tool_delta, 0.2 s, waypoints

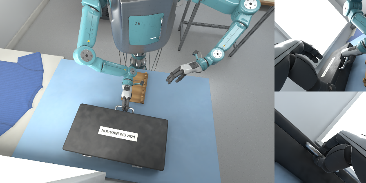R -42 764 285, -12 67 -73, -11 -74 -66, 0, tips 16 49 121, 22 54 125, 5 49 122. L 206 606 385, -52 81 -27, 72 59 37, 70, tips 15 -5 124, 21 -89 125, 4 -89 126. Base. Camera 1683, 3 89 46, 100 -3 0

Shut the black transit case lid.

R500498501500500500500t504521488i497479490m500496498 L500500500500500500499t500500500i500500500m500500500 B500500500
